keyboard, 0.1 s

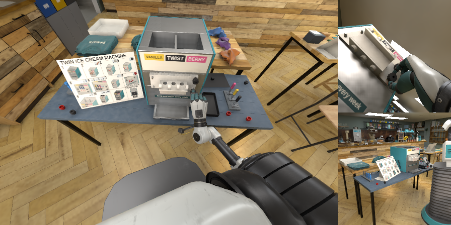R 140 433 409, 2 -2 100, -26 -97 -1, 14, tips 15 26 124, 15 65 125, 6 45 62, -10 43 56, -22 42 51. Base. Head -20 52. Camera 1364, 2 83 55, 100 -3 0

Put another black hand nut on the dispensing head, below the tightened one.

> w2 x14
